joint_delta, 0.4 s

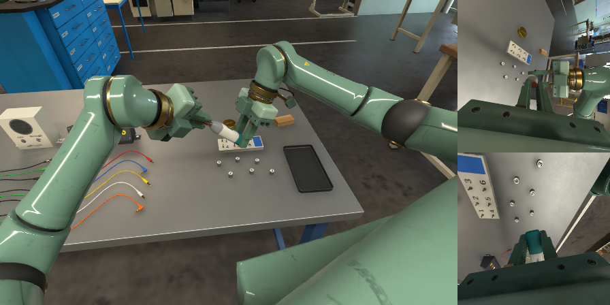R joints 71 11 -57 72 -141 110 96, 537 -1 136, -7 40 -92, -99 -17 0, 27. L joints 48 36 -32 117 -139 84 33, 516 98 229, 45 -66 -60, -10 -71 70, 12. Torso joints 354. Camera 75 156 541, 71 -19 -68, -27 -96 -1

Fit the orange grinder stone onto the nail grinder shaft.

R501499501501501500501473 L495486488492487491503488
